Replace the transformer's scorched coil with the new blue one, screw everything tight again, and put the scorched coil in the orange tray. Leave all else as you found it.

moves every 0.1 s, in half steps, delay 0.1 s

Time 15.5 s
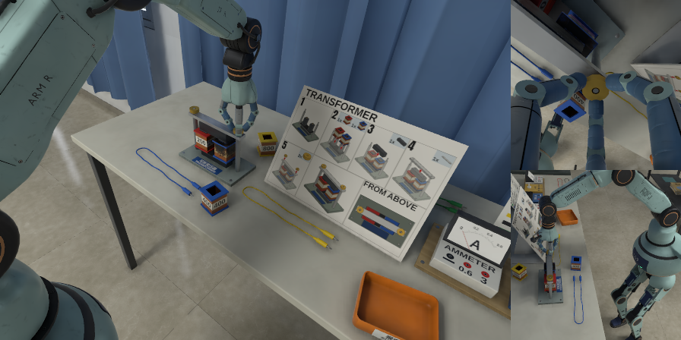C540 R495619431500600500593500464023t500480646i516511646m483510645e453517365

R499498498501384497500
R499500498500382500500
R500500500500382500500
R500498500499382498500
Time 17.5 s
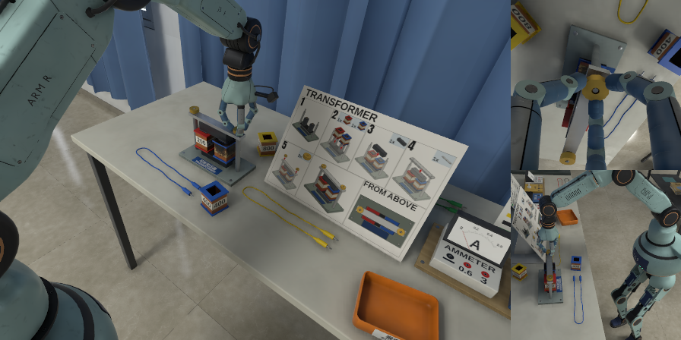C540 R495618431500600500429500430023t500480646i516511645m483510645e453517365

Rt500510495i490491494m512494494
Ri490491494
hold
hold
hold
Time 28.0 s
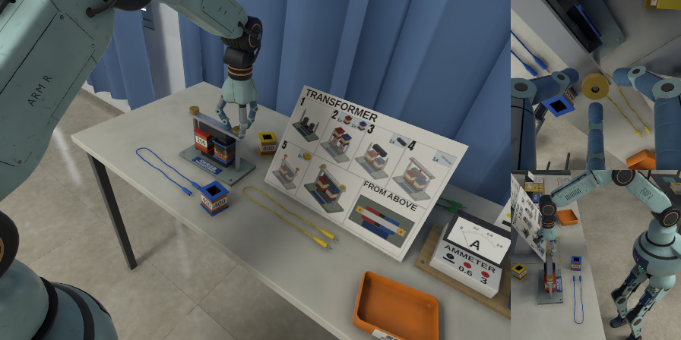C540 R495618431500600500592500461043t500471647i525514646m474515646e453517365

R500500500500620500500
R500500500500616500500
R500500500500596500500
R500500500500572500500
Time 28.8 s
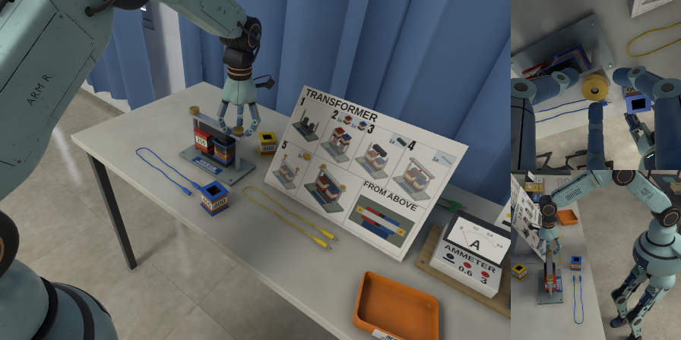C540 R495618431500600500494500400043t500471647i525514646m474515646e453516365

hold
hold
R498502501
hold
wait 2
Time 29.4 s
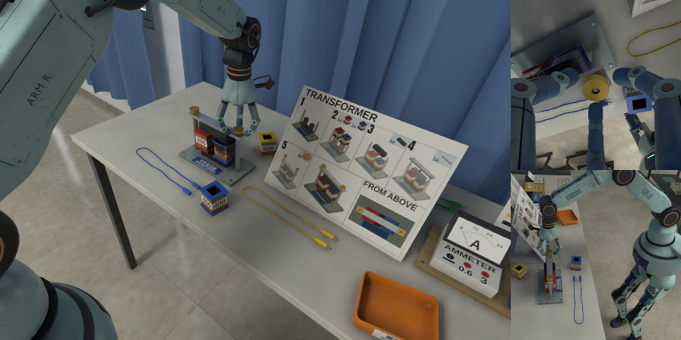C540 R495618431501600500495500400043t500471647i525514646m474515646e453516365

R499500498500496500500t500511500i490495500m510495500
R499500498501490502500
R500500500500484500500t500501500i498499500m502499500
R500500500500476500500t500504497i495497497m505497497
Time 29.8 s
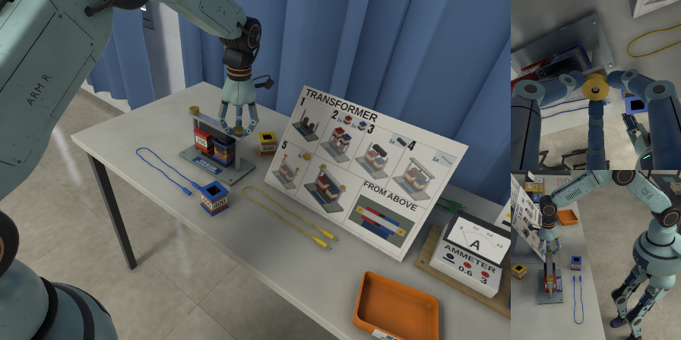C540 R495618431500600500500500400027t500478647i519511647m481511647e453516364

R500500500500452500500t500511494i488492493m511493493
R500500500500424500500t500518492i479488488m520488489
R500498500500402500500i481488489m518490491
R498498501500390500500i482488490
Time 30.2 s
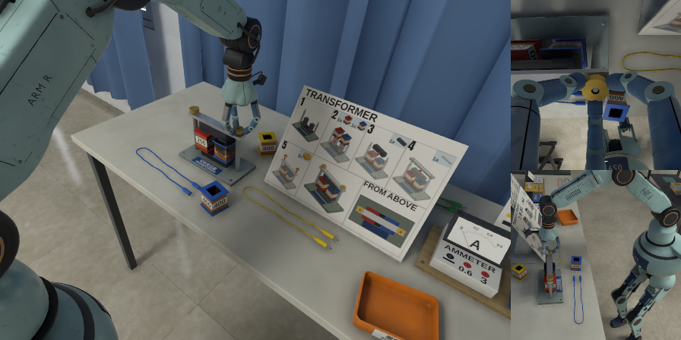C540 R495618431500600500543500410023t500480645i516511645m483509644e453517365

R498498501499384498500i483487490m518492491
R499498498501382497500t500515494
R499498498502382499500
R500498500500382500500
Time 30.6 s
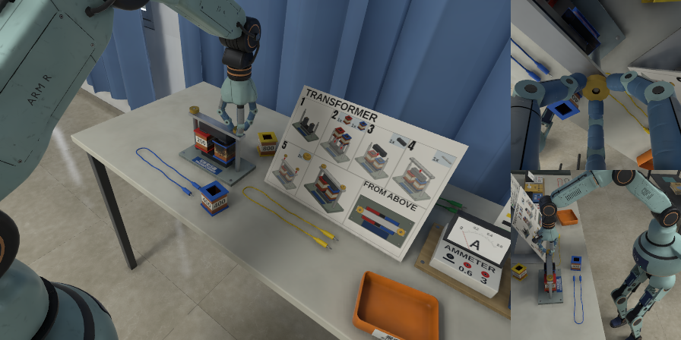C540 R495618431500600500596500474023t500480646i517511646m483510645e453516365

R500498500500382500500
R500498500500382500500
R500500500500382500500
R500500500499382498500
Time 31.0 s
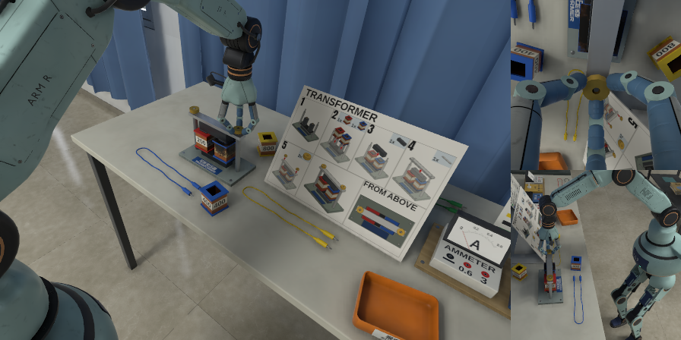C540 R495618431500600500581500558023t500481646i517511646m483510645e453517365

R499498498501384497500
R497498499502384499500
R500498500500384500500
R500498500500382500500
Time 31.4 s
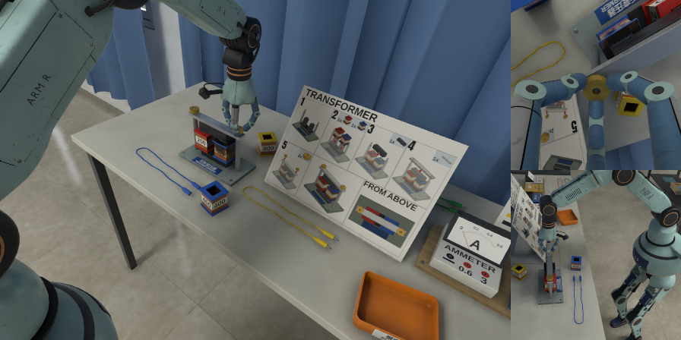C540 R495618431500600500507500600023t500481646i516512646m483510645e453516364

R498500501499382498500i483486489m519491490
R497500499499384498500
R499498498500382500500
R499500498500382500500
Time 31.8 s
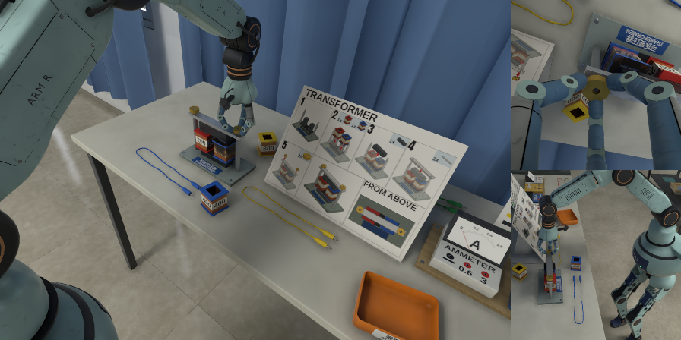C540 R495618431500600500427500568023t500481646i516511646m483510645e453517365

R499500498502384499500
R499498498500382500500
R499498498500382500500
R497500499500386500500
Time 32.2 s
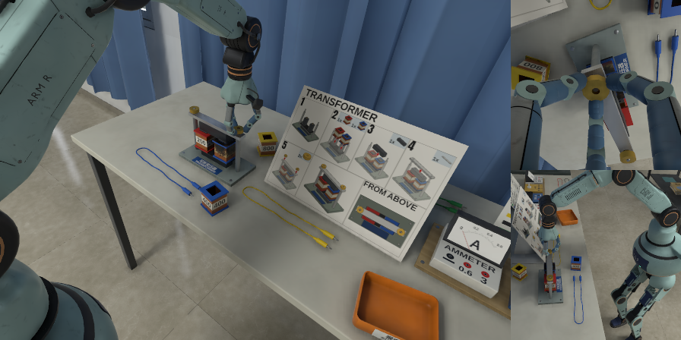C540 R495618431500600500401500487023t500480646i516511646m483510645e453517365

R499500498502404499500
R499500498500428500500
R499498498500460500500
R499500498500486500500
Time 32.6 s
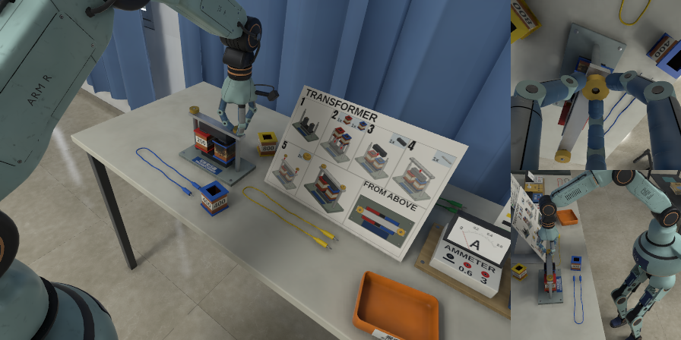C540 R495618431500600500428500430023t500480646i517511646m483510645e453517365

hold
hold
R500500500500508500500t500508497i491493496m510496496
R500500500500520500500t500501500i499500500m501500500
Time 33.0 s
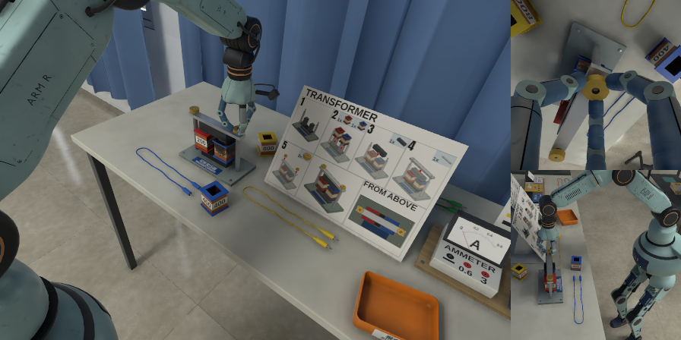C540 R495618431500600500430500429023t500480646i517511646m483510645e453516365

R499500498500548500500t500498500i502501500m498501500
R499500498498576501500t500496500i503502500m496501500
R500500500498598501500t500492500i506504500m493503500
R500500500500614500500t500492499i506503500m492504500
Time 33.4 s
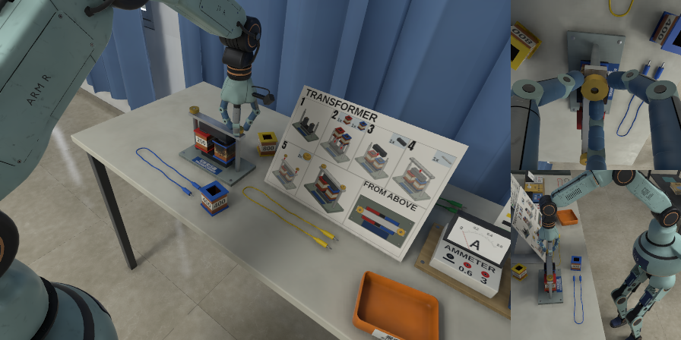C540 R495618431500600500407500465030t500476647i520512646m480512646e453516365

R500500500500618500500t500495500m495503501
R500500500501618502500t500499500
R501500502501620502500
R500500500499620503500
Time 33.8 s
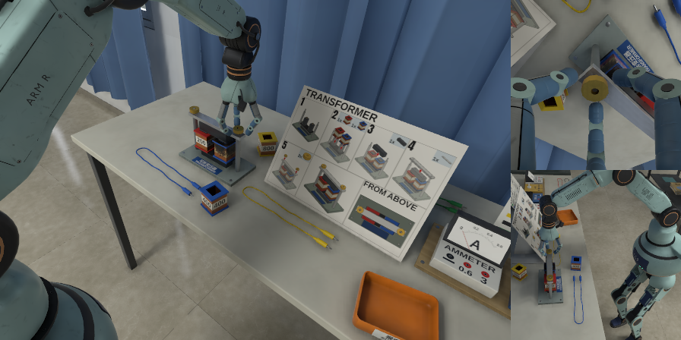C540 R495618431500600500413500549043t500470647i525515646m474515647e453516364

R500500500498618501500
R500500500500618500500
R500500500500620500500
R500500500501618502500
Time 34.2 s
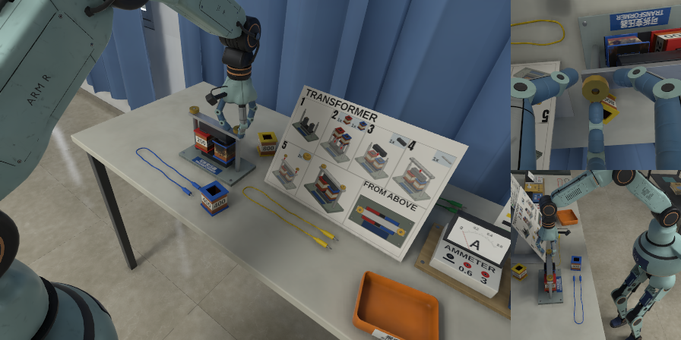C540 R495618431500600500496500600043t500470647i525515646m474515647e453516365

R500500500501618502500
R500500500501618502500
R500500500498618501500
R500500500498618501500
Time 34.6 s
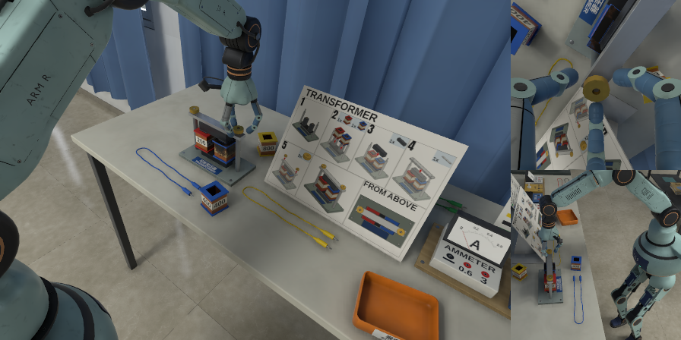C540 R495618431500600500567500574043t500470647i525515646m474515647e453516364

R500500500500618500500
R500500500501620502500
R500500500501618502500
R502500499500616500500
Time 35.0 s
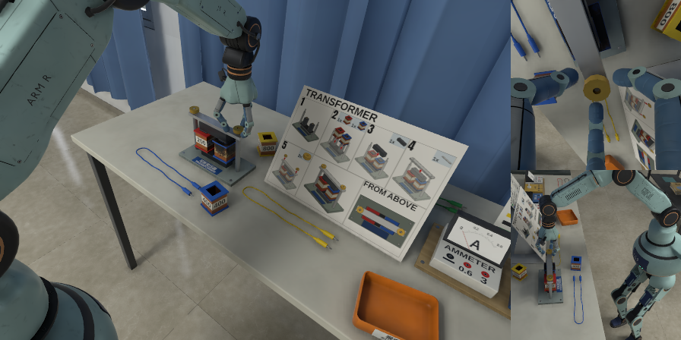C540 R495618431500600500600500494043t500470647i525515646m474515647e453516365

R500500500500618500500
R500500500500618500500
R500500500500618500500
R500500500500614500500
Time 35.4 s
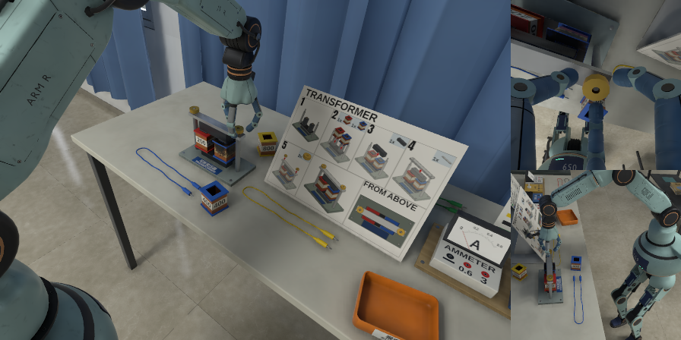C540 R495618431500600500558500418043t500470647i525515646m474515647e453516365

R500500500499596503500
R500500500501572502500
R500500500500540500500
hold
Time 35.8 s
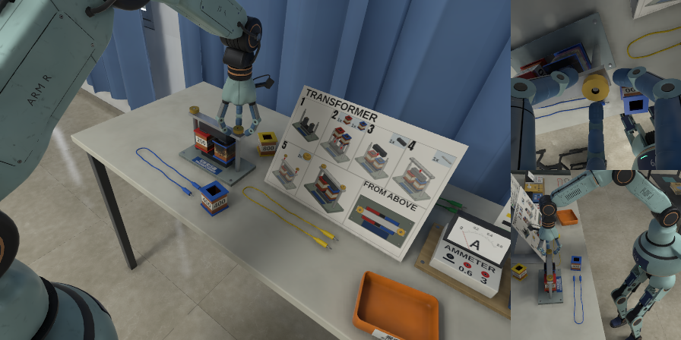C540 R495618431500600500497500400043t500470647i525515646m474515647e453516364

hold
hold
R500500500500496500500t500512500i491494500m510494500
R500500500500492500500t500504499i496497499m505497499
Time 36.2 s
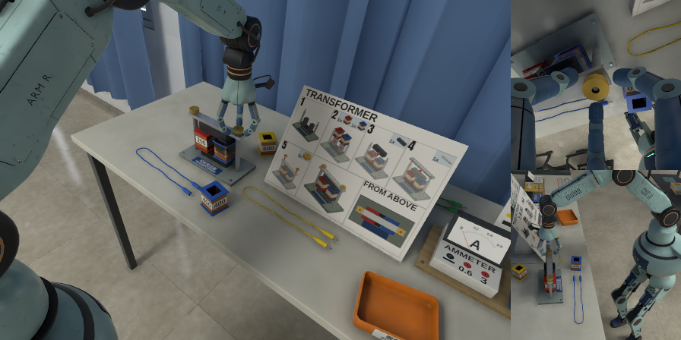C540 R495618431500600500495500400042t500471647i525515646m475515647e453516365

R500500500500484500500t500504500i498499500m503498500
R500500500500474500500t500501500i496498500m504497500
R500500500500450500500t500499500i497499501m503498500
R500500500500424500500t500499500i497498500m504497500
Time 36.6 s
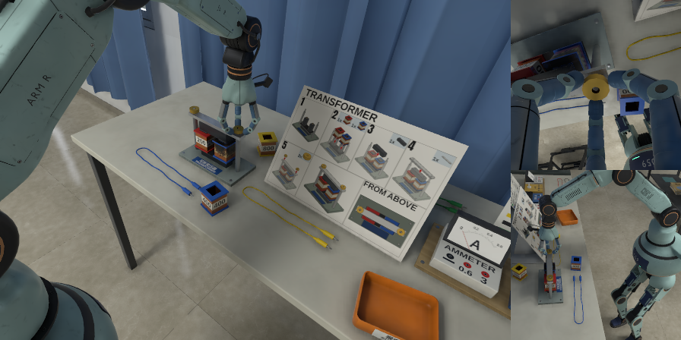C540 R495618431500600500512500401029t500477647i519511646m481511647e453516365

R500500500499404498500t500504499i496498498m504498498
R500500500501390497500t500511496i489493494m512494494
R500500500502384499500t500517493i482489489m519490489
R500500500500384500500i481487489m520490489
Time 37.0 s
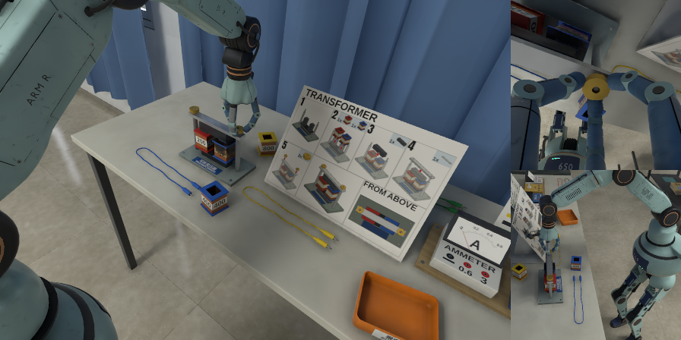C540 R495618431500600500576500435025t500479646i517512646m483509646e453516365

R501498502500382500500
R499498503500382500500
R498498501500382500500i483486489m520492489
R498498501500382500500
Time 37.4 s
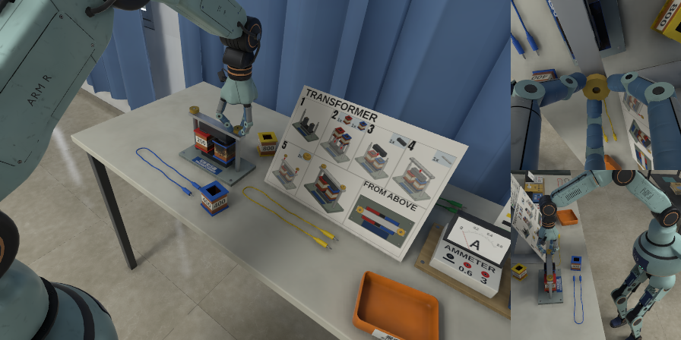C540 R495618431500600500596500528023t500480646i516513646m483508646e453516365

R498498501500382500500
R498500501502384499500
R498500501502384499500
R498498501499382498500
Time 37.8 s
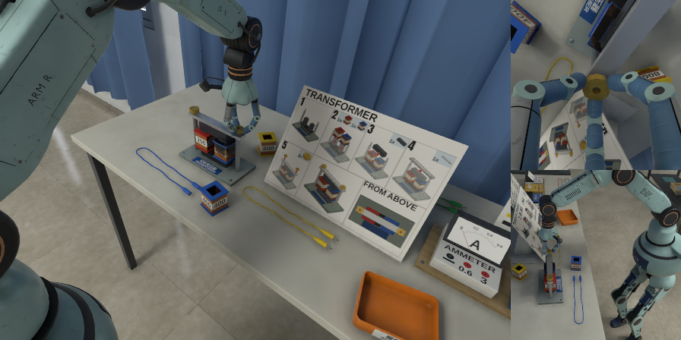C540 R495618431500600500549500587023t500480646i516513646m483508646e453516365

R496498500499382498500
R496500500500384500500i483485489m520493489
R497500499500382500500
R497498499500382500500
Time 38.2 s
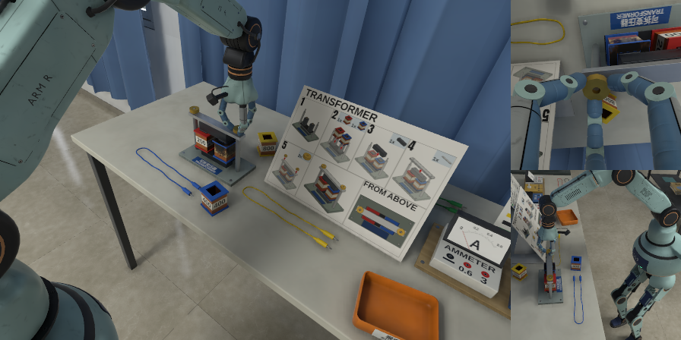C540 R495618431500600500463500593023t500480646i517512646m483508646e453516365

R497498497500382500500
R497500497499384498500
R497500497499382498500
R498498496500382500500
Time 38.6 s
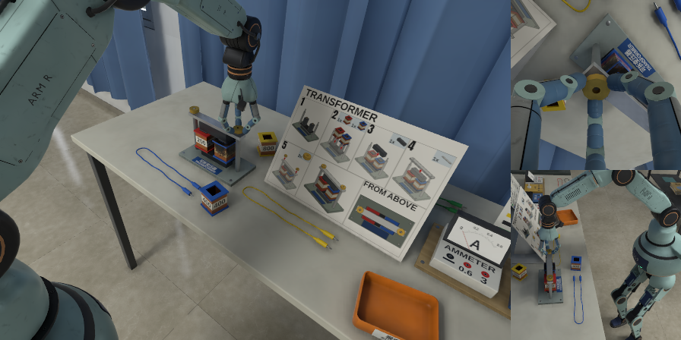C540 R495618431500600500405500531023t500480646i517512646m483508646e453517365

R498498496500382500500m520494489
R499498498500388500500
R501496497500404500500
R501496497500428500500m518493491
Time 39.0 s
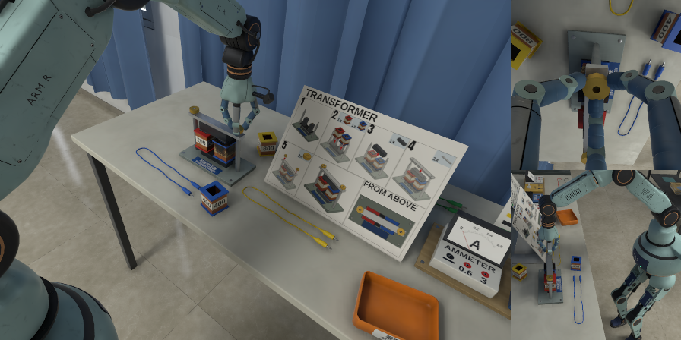C540 R495618431500600500414500448023t500480646i518511646m485509645e453517365

R501498497500460500500
R501498497t500515493i481489489m517492491
R501498497500498500500
Ri479490489m516490491
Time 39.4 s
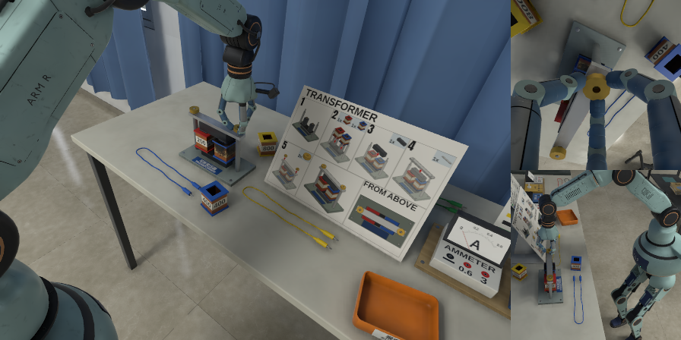C540 R495617431500600500430500428023t500480646i519510646m486511645e453516365

hold
hold
R501488497
R501476497500502500500
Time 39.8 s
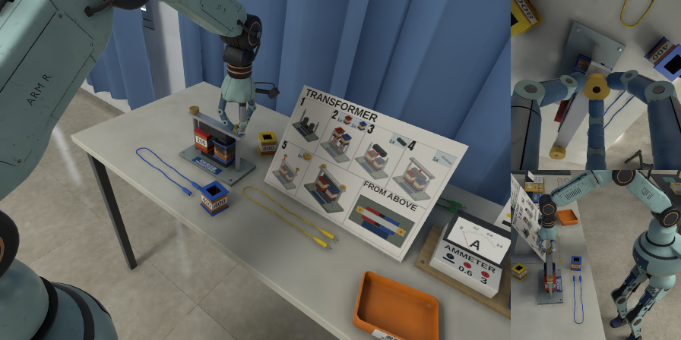C540 R495616431500600500430500428023t500480646i518511646m484509645e453516364

R505472487500514500500
R515474474500530500500
R529490452500560500500i482485489m515495493
R541508430500588500500
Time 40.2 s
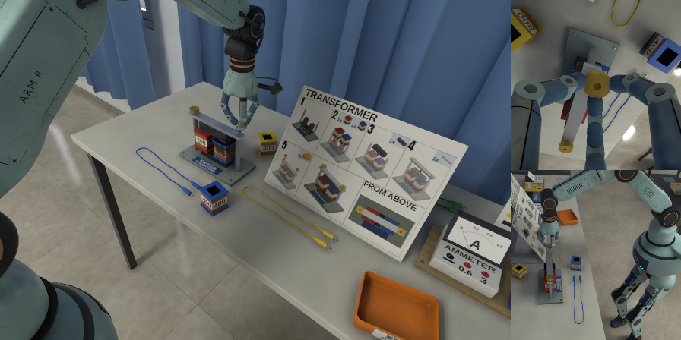C540 R497611427500600500419500441022t500480646i516515646m487506644e453513362

R550526415498602501500i484482489m512498495
R553534411498604501500
R552542410498606501500i484480488
R552546410498610501500
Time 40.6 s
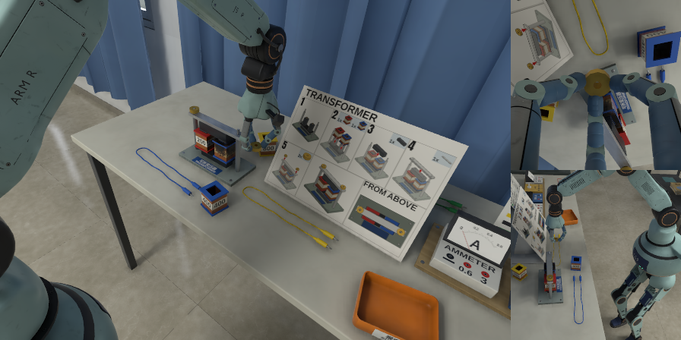C540 R508617409500600500401500513022t500480646i517515646m488506644e457509354

R549548413500608500500
R549550413499608498500i483480488m511499496
R550552415498608501500
R551556417498608501500
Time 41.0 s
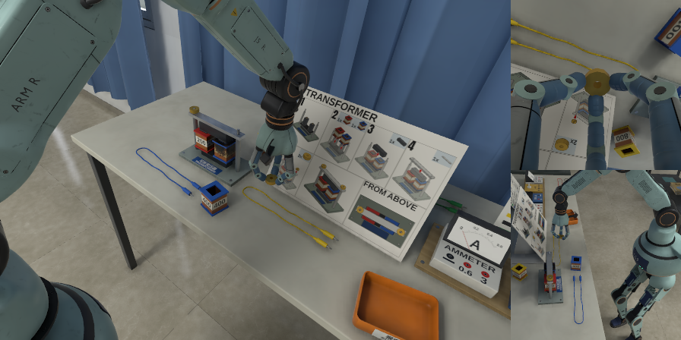C540 R520630387500600500451499587022t500480646i519514647m489507644e466511348

R549558418500608500500t501516492m509499496
R547562418500608500500
R545564424498600501500
R542568432497586499500t501516492i482480487m508499497
